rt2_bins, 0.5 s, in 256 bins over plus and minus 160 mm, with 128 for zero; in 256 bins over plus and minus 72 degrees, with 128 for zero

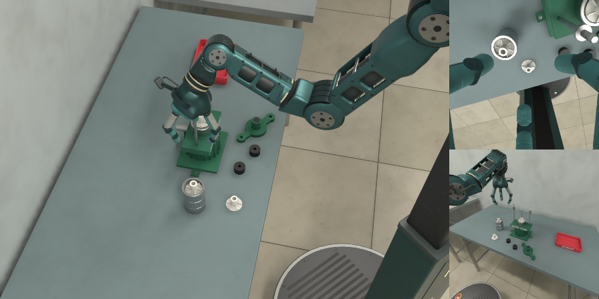R 420 312 261, 1 0 -100, -14 -99 0, 73, tips 0 -45 152, 39 22 152, -39 23 152. Base. Camera -356 781 1363, 49 -36 -79, -59 -81 0

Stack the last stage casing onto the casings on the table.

0 189 75 133 128 128 154 129 128 128 128 128 128 128 128 128 128 128 128 128
